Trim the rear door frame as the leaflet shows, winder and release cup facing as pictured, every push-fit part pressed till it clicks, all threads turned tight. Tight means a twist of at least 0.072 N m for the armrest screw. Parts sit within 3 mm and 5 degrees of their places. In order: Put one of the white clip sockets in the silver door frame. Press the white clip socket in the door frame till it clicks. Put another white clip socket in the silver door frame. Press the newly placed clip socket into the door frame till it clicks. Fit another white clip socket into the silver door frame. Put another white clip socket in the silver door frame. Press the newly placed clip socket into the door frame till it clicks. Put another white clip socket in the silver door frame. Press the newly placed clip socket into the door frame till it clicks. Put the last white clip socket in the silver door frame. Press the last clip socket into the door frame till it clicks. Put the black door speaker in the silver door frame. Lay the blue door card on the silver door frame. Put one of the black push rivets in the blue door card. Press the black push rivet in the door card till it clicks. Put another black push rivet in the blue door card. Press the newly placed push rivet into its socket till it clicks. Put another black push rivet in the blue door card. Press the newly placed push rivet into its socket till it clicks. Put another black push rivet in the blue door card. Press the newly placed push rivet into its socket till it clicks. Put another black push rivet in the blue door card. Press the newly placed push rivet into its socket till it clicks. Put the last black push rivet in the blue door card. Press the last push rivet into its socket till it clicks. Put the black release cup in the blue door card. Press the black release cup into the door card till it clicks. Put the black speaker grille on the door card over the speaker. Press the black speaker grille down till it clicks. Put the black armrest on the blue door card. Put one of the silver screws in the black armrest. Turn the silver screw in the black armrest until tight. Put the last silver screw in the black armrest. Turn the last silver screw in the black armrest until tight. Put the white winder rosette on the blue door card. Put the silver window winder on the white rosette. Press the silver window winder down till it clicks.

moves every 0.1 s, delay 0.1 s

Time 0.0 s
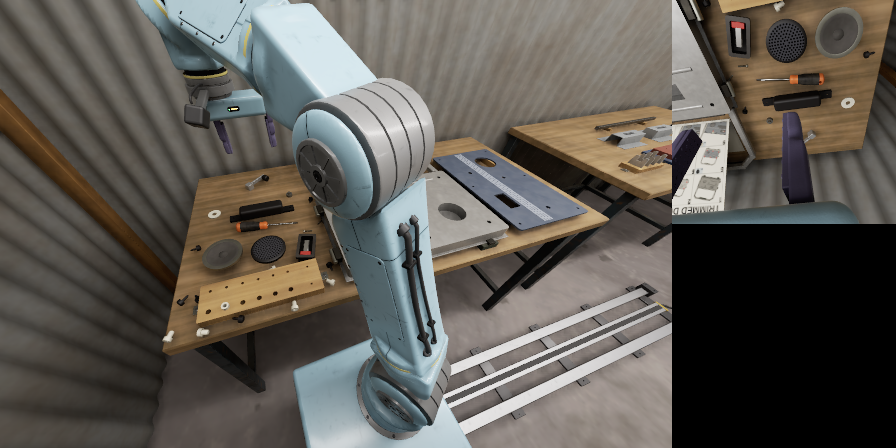C545 R449551349500600500407500464072e506523296 E480545

hold
R500498500
R500493500e500492500
R500486500e500484500
R500479500e500479500
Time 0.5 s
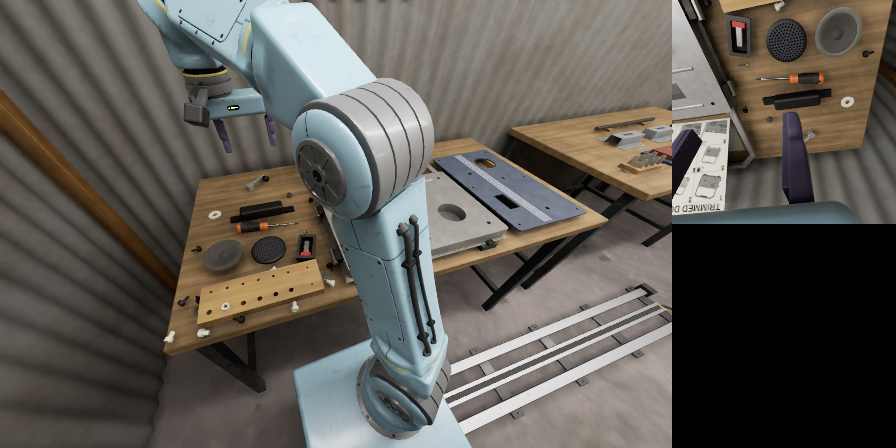C545 R449551349500600500407500464072e506523296 E480545

R500474500e499480501
R500475500e499480501
R500479500e500480500
R500481500e500480500
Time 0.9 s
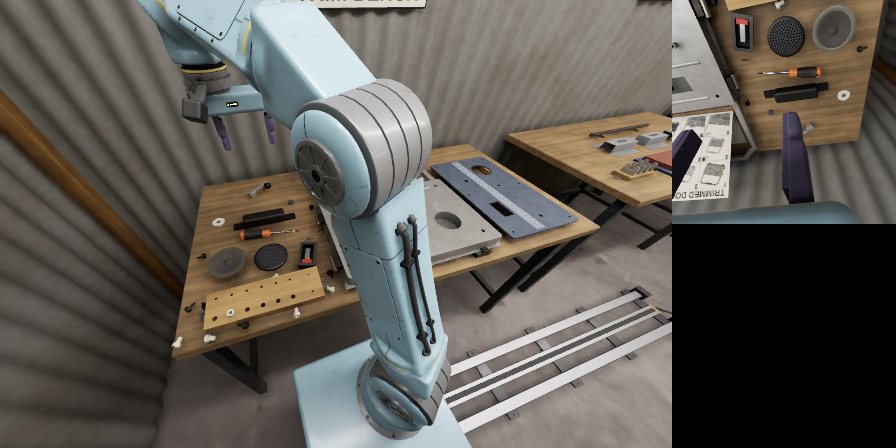C545 R449549349500600500407500464072e505523296 E480545

R500480500e500480500
R500479500e500480500
R500480500e500480500
R500480500e500480500
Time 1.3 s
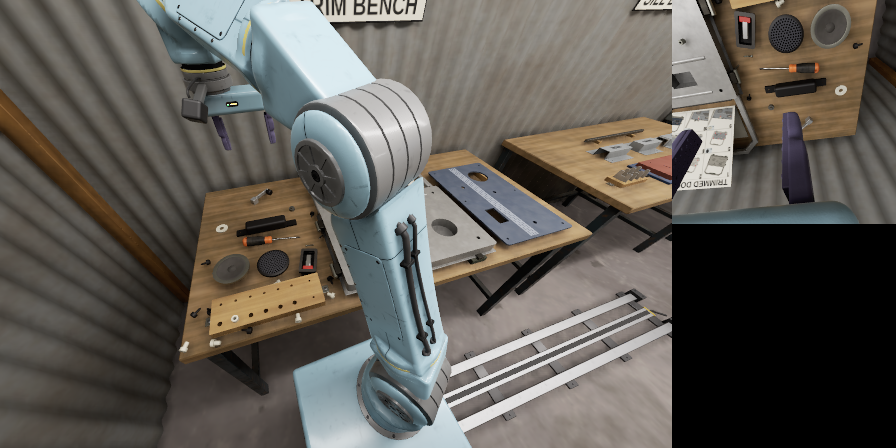C545 R449549349500600500407500464072e505524296 E480545

R500480500e500479500
R500483500e501479499
R500490500e502482498
hold
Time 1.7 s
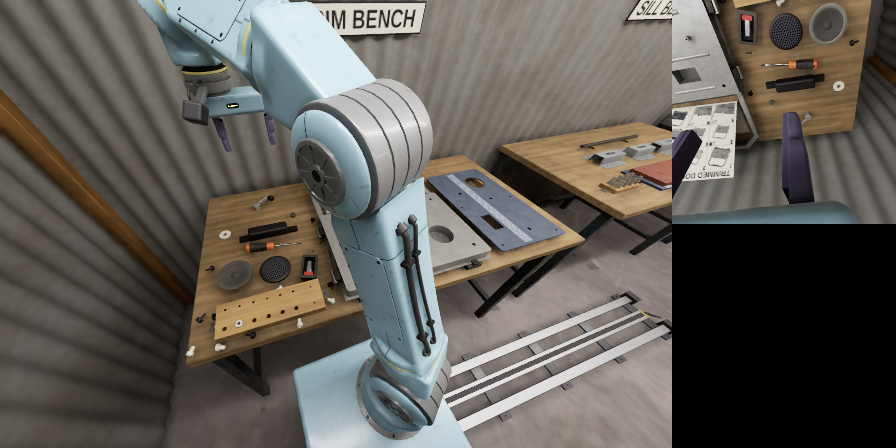C545 R449550349500600500407500464072e505524296 E480545

hold
hold
hold
hold
E506503
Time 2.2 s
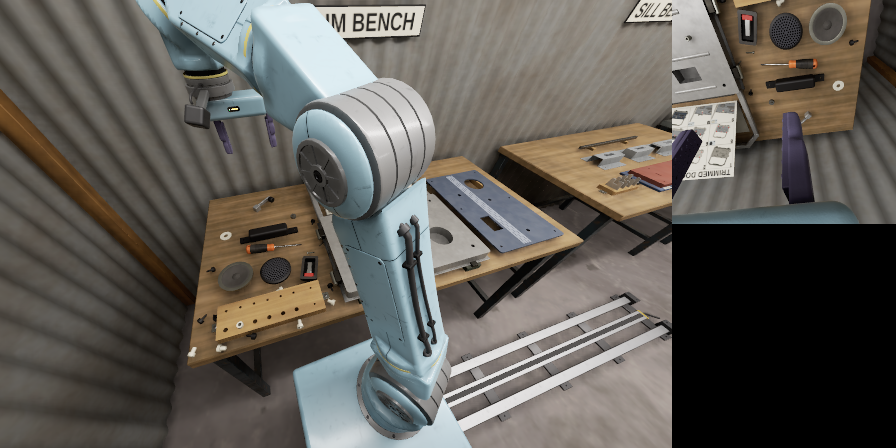C545 R449551349500600500407500464072e506523296 E480545

E526513
E553526
E572536
E571535
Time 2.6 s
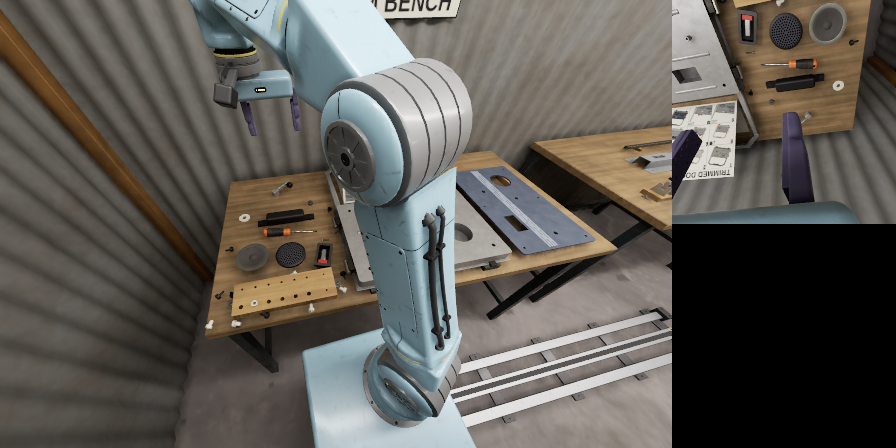C549 R465550356500600500403500476072e514522295 E488549

E550525
hold
hold
hold
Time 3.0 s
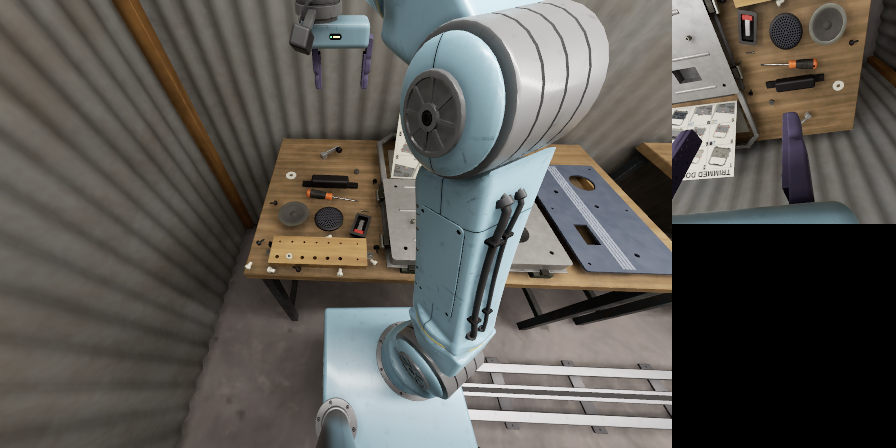C555 R492547362500600500400500497072e528519293 E500555

hold
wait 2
R495512494498493500491
R489527488495485500473
R484543482493476499500
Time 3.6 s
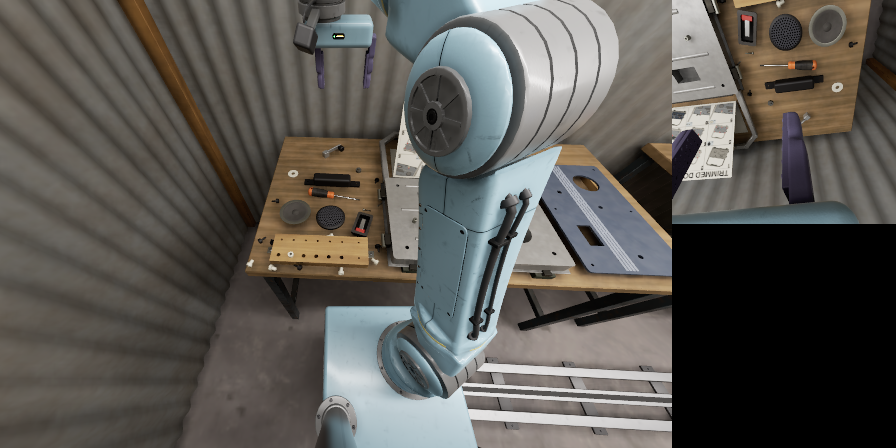C555 R491551360500600498401500490068e528519292 E500555

R480554477492469497464
R479558474491467496500
R479558474491467496488
R479559474492467495500
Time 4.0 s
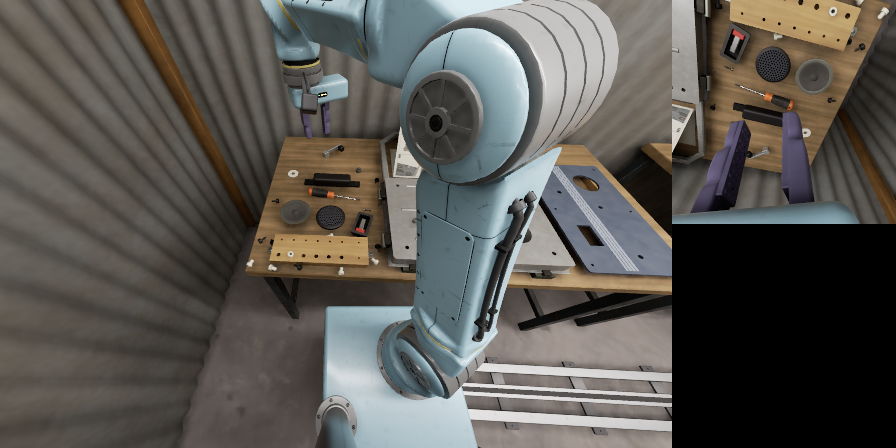C555 R483575350508599486415500447024e525520292 E500555

R479559475493467493500
R479558476494467492500
R479560476495466492500
R480559476496467492500
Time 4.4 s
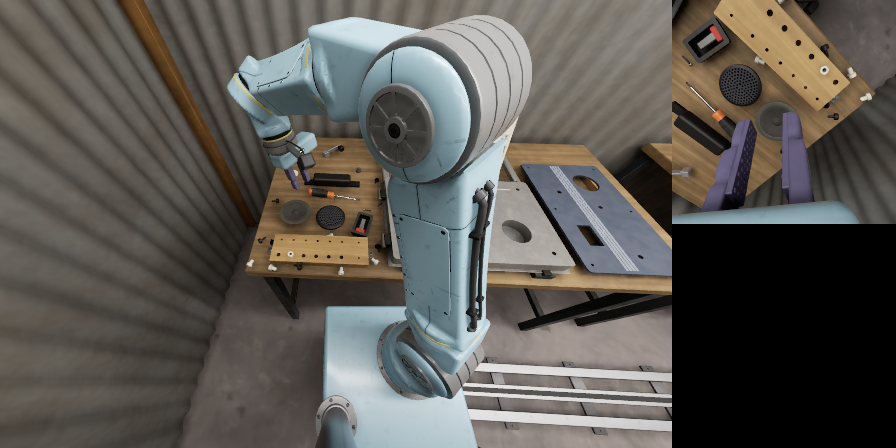C555 R474601339527595485452500412023e515524296 E500555

R480558477497467491500
R479558478499467491500
R479556479500469491500
R483551483500474493500
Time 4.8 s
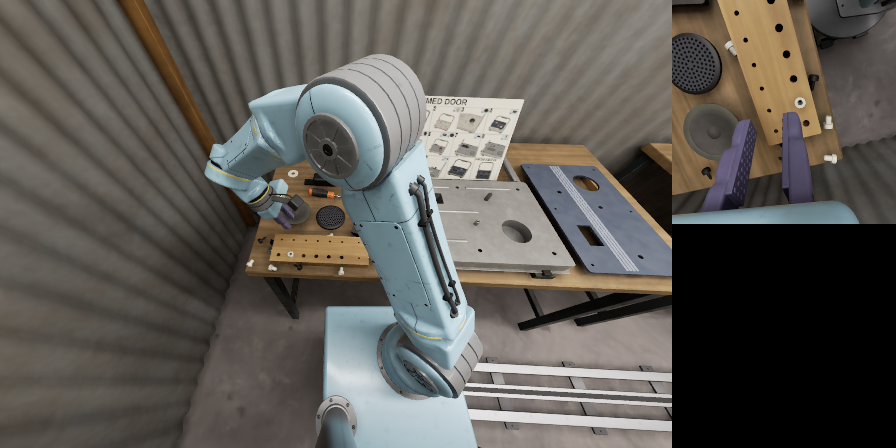C555 R467623330542591498494500400023e503530299 E500555

R488544488501481495500
R494532493501489498500
R497521497
R500510500500500500500
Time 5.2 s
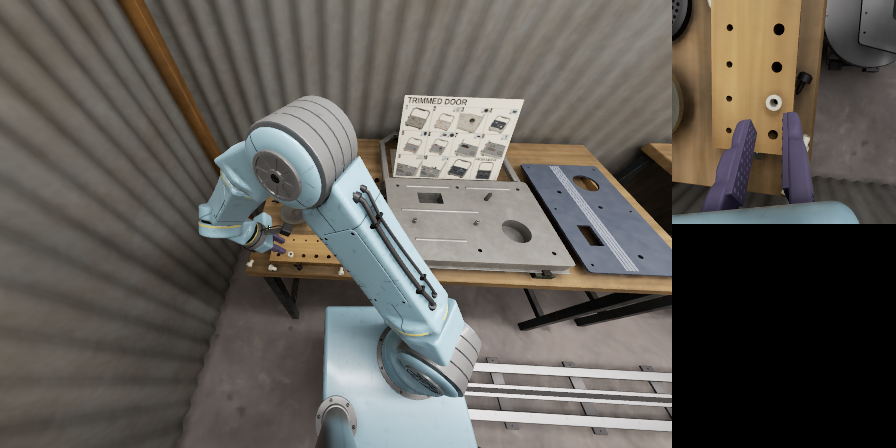C555 R462644324548587512525500403023e489540301 E500555

hold
hold
hold
R502503501
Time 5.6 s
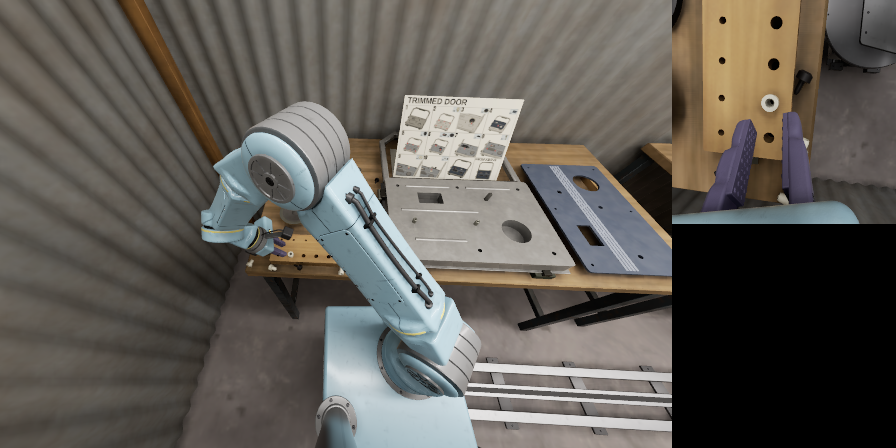C555 R462645324549587512525500403023e489541301 E500555

R504508503
R507513504
R509516505
R507513504
